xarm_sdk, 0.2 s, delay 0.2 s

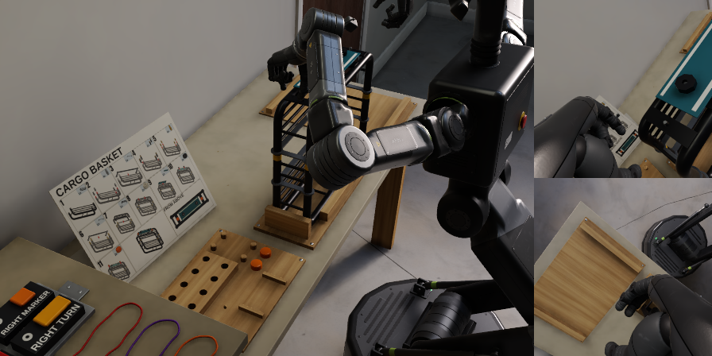R 430 -347 393, 79 8 -61, -61 -6 -79, 41, tips 15 19 124, 24 75 125, 6 75 125, -10 40 66, -21 39 60. L 373 267 434, 0 -1 -100, -95 30 0, 27, tips 16 -18 124, 15 -76 125, 7 -44 74, -10 -40 66, -21 -39 59. Base. Camera -310 1408 1180, 44 -67 -60, -83 -55 0
right.set_servo_cartesian([430.0, -346.6, 392.5, -127.8, 0.0, -84.3])
right.set_gripper_position(367)
right.move_thumb(15.1, 18.5, 124.2)
right.move_index(23.8, 74.7, 125.2)
right.move_middle(5.8, 75.2, 125.1)
right.move_ring(-9.6, 40.5, 65.9)
right.move_little(-21.4, 38.7, 59.7)
left.set_servo_cartesian([372.6, 266.6, 434.0, -179.7, -0.3, -107.6])
left.set_gripper_position(241)
left.move_thumb(15.6, -17.6, 123.9)
left.move_index(15.0, -76.1, 125.1)
left.move_middle(6.7, -43.6, 74.1)
left.move_ring(-9.8, -40.2, 66.1)
left.move_little(-21.5, -38.9, 59.5)
base.move(0.0, 0.0, 0.0)

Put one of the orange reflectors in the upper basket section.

right.set_servo_cartesian([430.1, -346.8, 392.3, -127.8, 0.1, -84.3])
right.set_gripper_position(374)
right.move_thumb(14.8, 17.9, 124.6)
right.move_index(23.8, 75.1, 126.0)
right.move_middle(5.7, 75.8, 125.0)
right.move_ring(-9.7, 40.6, 65.5)
right.move_little(-21.2, 38.6, 59.7)
left.set_servo_cartesian([365.7, 349.9, 382.2, -180.1, -0.1, -116.4])
left.set_gripper_position(240)
left.move_thumb(16.2, -17.0, 123.9)
left.move_index(14.9, -76.6, 125.1)
left.move_middle(6.7, -43.6, 74.2)
left.move_ring(-9.9, -40.2, 65.7)
left.move_little(-21.4, -38.7, 59.6)
base.move(0.0, -0.1, 0.0)
